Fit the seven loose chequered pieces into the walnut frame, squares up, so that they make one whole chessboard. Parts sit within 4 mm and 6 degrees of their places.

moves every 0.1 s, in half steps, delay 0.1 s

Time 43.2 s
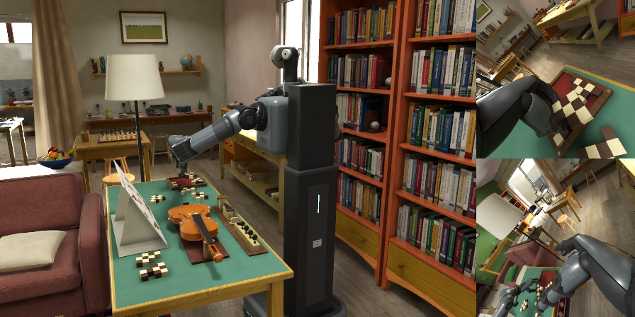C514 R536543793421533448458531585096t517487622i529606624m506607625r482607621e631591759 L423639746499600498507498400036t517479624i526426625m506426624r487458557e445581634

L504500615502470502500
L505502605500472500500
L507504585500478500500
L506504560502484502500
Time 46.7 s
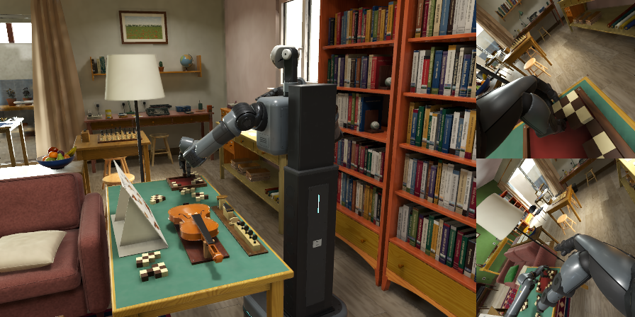C514 R536543793421532448457531585096t517487622i529606624m506607625r482607621e631591759 L424648776501600497535497406036t517479624i526426625m506426624r487458557e451595666

L500510500
L504510501
L505506503
L504504503
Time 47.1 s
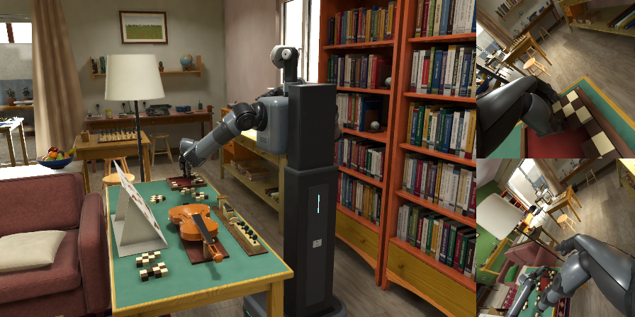C514 R536543793421532448457531585096t517487622i529606624m506607625r482607621e631591759 L425650776501600497535497406036t517479624i526426625m506426624r487458557e451595667

hold
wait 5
L500500500t501492498i500503499m500503499
Lt499500500i500501500m500501500
Lt500501500i500499500m500499500
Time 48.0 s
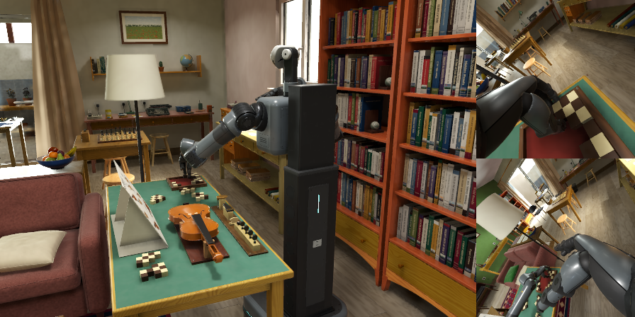C514 R536543793421532448457531585096t517487622i529606624m506607625r482607621e631591759 L425651776501600497535497406037t517480623i526426624m506426624r487458557e452595667

Lt500501500i500498500m500498500
Lt500501500i500497500m500497500
Lt500502500i500497500m500497500
Lt500505500i500496500m500497500r500501504
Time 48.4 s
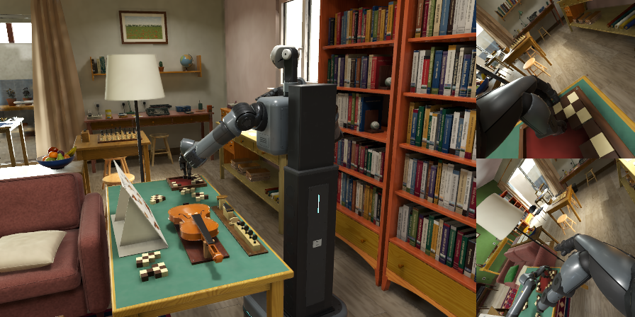C514 R536543793421532448457531585096t517487622i529606624m506607625r482607621e631591759 L425651776501600497535497406042t516482624i526424625m506423625r487458557e452595667

Lr500501505
Lr500501505
Lm500499500r500501506
hold
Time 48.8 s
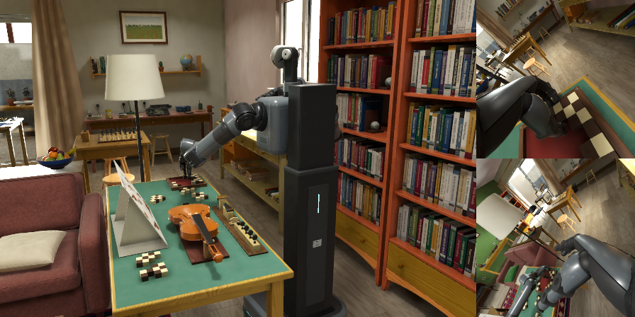C514 R536543793421532448457531585096t517487622i529606624m506607625r482607621e631591759 L425651776501600497535497406049t516486624i527420625m506421625r487460563e452595667

Lt501500500r500500503
hold
hold
L500482500t500505500i501495500m500494500
L499466494500502500500t500511500i501489500m500489500
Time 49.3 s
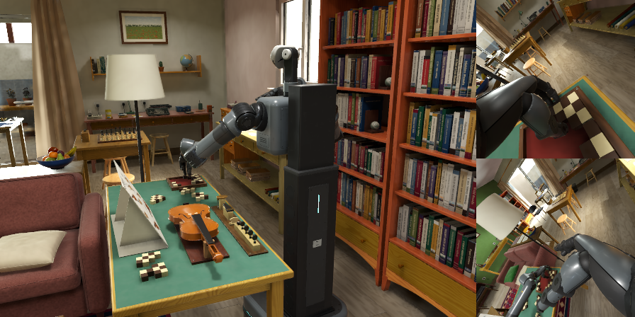C514 R536543793421532448457531585096t517487622i529606624m506607625r482607621e631591759 L425651776501600497535497406050t517486624i527420625m506420625r487460566e452595667

L489462467504512503500t500515500i501486500m500486500
L477468434507522508500t500511500
L471474412514528513500
L471478406517530518500
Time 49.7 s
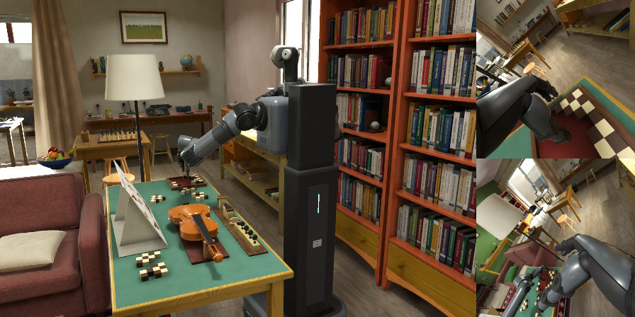C514 R536543793421532448457531585096t517487622i529606624m506607625r482607621e631591759 L422644770498600500527500404077t517500624i528406625m506406625r487460566e448592658

L471482404516532522500
L473484406515532524500
L471488404511532525500
L469492402503532523500e485394423
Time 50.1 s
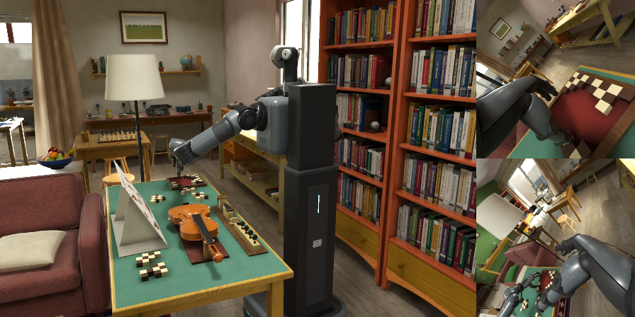C514 R536543793421532448457531585096t517487622i529606624m506607625r482607621e631591759 L416639750484598514503514401080t517502624i528405625m506405625r487460566e446583634

L465498403491532514500e481386453
L462506406481530502500e488416477
L462512408477530493500e496460491
L464514411475532484500e500494498
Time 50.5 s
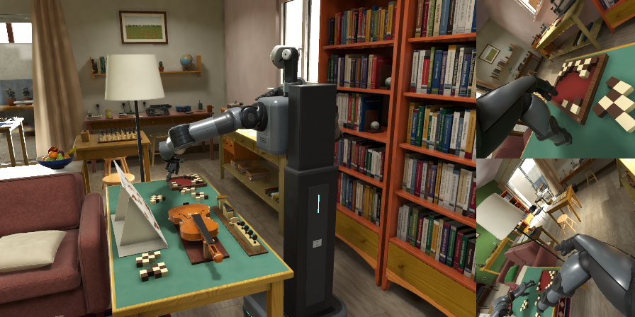C514 R536543793421532448457531585096t517487622i529606624m506607625r482607621e631591759 L408639728477596515478510403080t517502624i528405625m506405625r487460566e443562622

L464516411477532481500e498514508
L464516411480532477500
L464518407484532480500
L466520409489532485500
